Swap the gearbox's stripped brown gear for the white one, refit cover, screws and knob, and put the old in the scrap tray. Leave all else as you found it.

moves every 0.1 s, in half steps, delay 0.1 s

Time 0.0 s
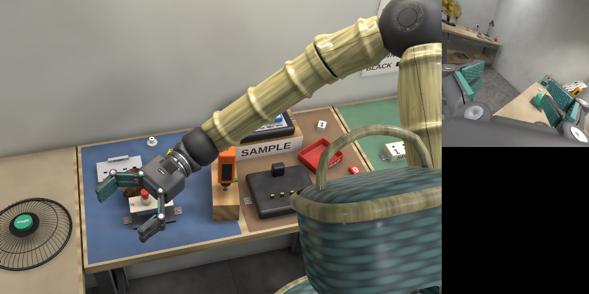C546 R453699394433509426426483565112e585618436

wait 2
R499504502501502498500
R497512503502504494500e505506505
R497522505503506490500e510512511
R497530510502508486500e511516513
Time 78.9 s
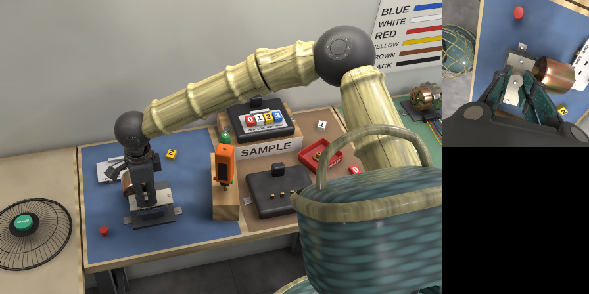C546 R454753451501600500474500597024e561641446

hold
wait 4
R501500498
R501502496500498500500
hold
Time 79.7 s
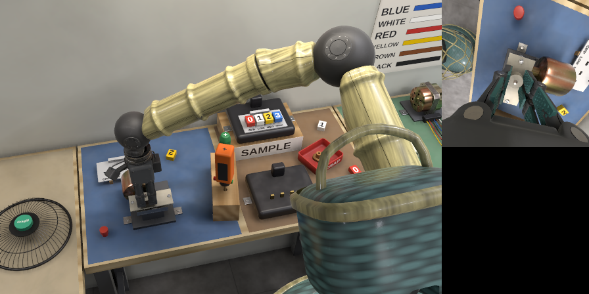C546 R454754451501600500474500597024e561641446

R498504499
R500508500
R500510500
R501506498
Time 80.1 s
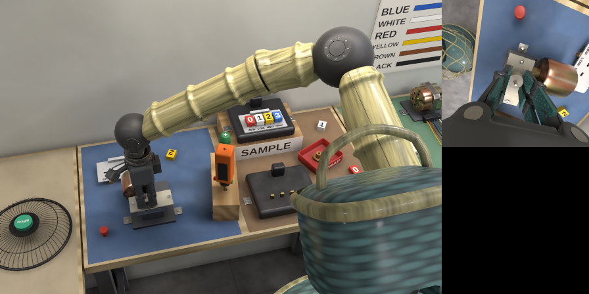C546 R454755450501600500474500596025e560642446

hold
hold
R500502500500500500517
hold
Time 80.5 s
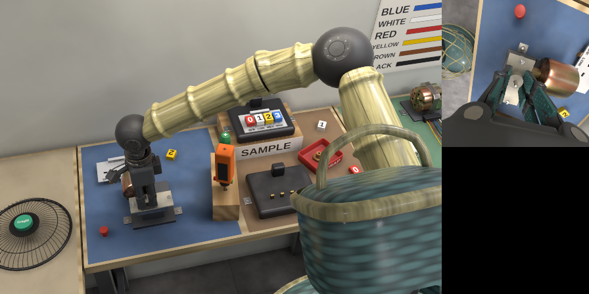C546 R454755450501600500474500596026e560642446

hold
hold
R499496498
R499482498
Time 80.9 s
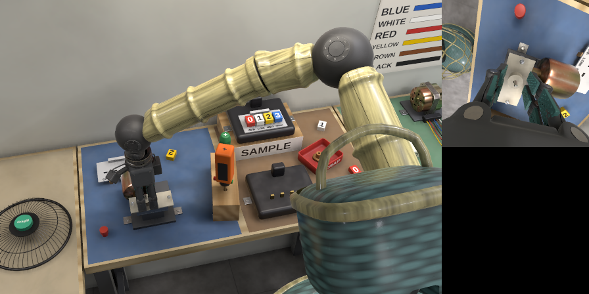C546 R454756450501600500474500596042e560642446

R502462499
R516440496500492500500
R531426492500484500504
R549424486500474500500
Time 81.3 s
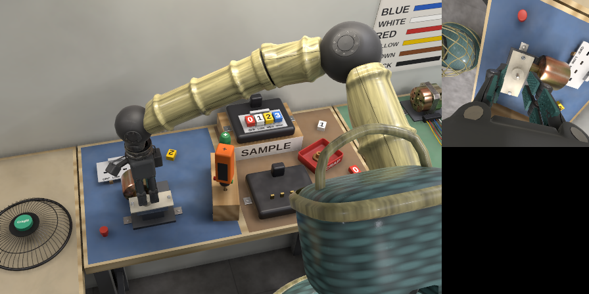C546 R457744449501600500468500595045e566636445

R561430481500466500504
R566434478498464499500
R565434480498464499500e580470494
R567434480498462499500
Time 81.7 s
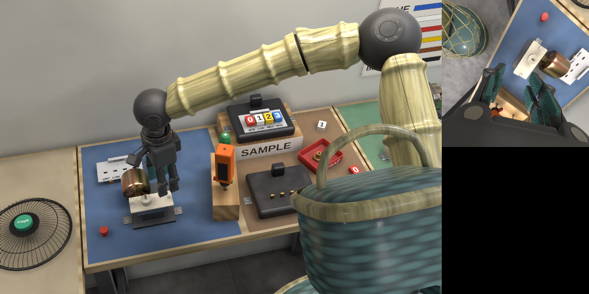C546 R471729445500600500445500584049e583629444

R569436481498462499505
R571438488498464499500
R573442496499464498503
R573446505499462498500
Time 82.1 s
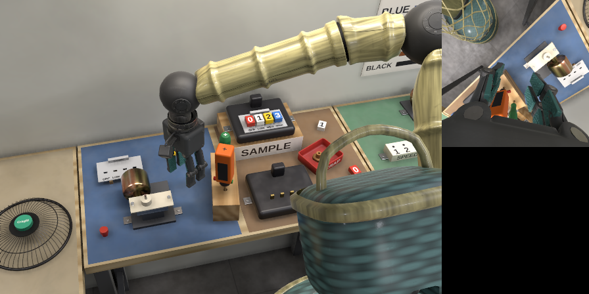C546 R486716442500600500424500565057e602626443

R573452515498462499500
R567468530500462500500
R558488546501464498504
R543508559499466498500
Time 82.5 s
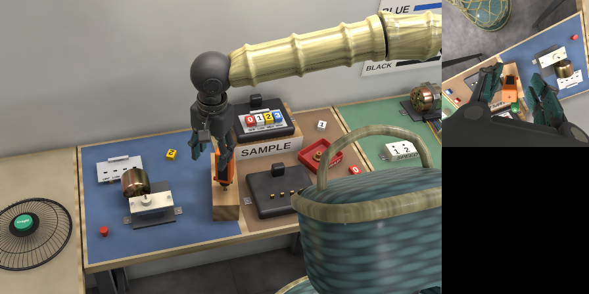C546 R501709448499600500409499542060e619629444

R527518563498468499500
R517520552500476500500
R511514536501484498500
R506506518
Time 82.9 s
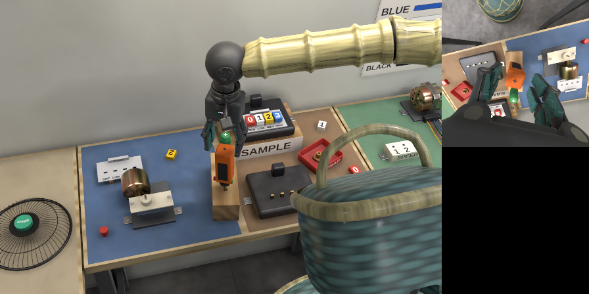C546 R505712460500600499403500524061e623636447

hold
hold
hold
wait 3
R497518503500502500500
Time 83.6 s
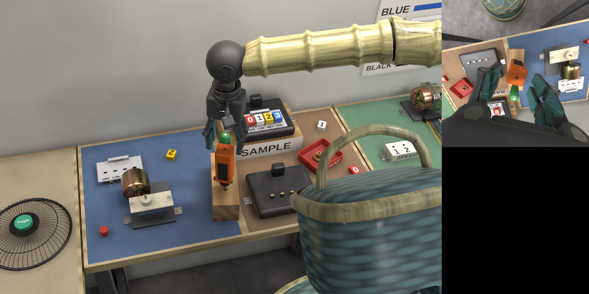C546 R505713460500600500403500524061e623636447

R497536505500506500500
R497558505
R498568501
R500560500
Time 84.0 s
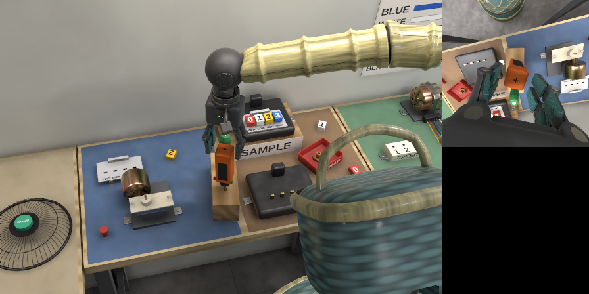C546 R505722461500600500403500526061e621641449

R500540500
R501520498
hold
hold
